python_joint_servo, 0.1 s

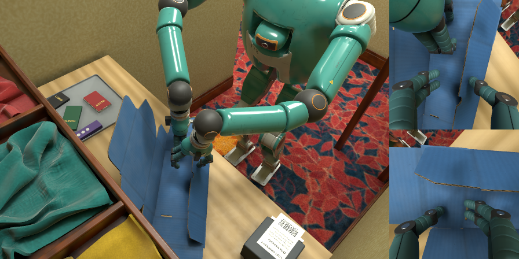R joints 113 26 -102 60 106 -66 10, 588 -11 779, 2 1 -100, 72 70 2, 36, tips 0 -27 144, 12 26 146, -12 27 147. L joints 88 30 -43 55 70 -88 -11, 646 82 821, 4 -24 -97, -68 70 -20, 53, tips 0 36 145, 12 -35 146, -12 -34 146. Torso joints 417. Base. Camera 1059 456 1669, -48 -41 -77, -67 74 2
right.servo_j([1.964, 0.458, -1.788, 1.048, 1.857, -1.148, 0.174])
right.gripper.move(0.036)
right.move_thumb(0.000, -0.027, 0.144)
right.move_index(0.012, 0.026, 0.146)
right.move_middle(-0.012, 0.027, 0.147)
left.servo_j([1.542, 0.531, -0.750, 0.959, 1.222, -1.538, -0.199])
left.gripper.move(0.053)
left.move_thumb(0.000, 0.036, 0.145)
left.move_index(0.012, -0.035, 0.146)
left.move_middle(-0.012, -0.034, 0.146)
torso.move(0.417)
base.move(0.000, 0.000, 0.000)

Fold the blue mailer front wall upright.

right.servo_j([1.950, 0.451, -1.795, 1.044, 1.852, -1.139, 0.173])
right.gripper.move(0.039)
right.move_thumb(0.000, -0.029, 0.145)
right.move_index(0.012, 0.027, 0.147)
left.servo_j([1.541, 0.531, -0.749, 0.954, 1.222, -1.533, -0.205])
left.move_thumb(0.000, 0.035, 0.145)
left.move_index(0.012, -0.035, 0.147)
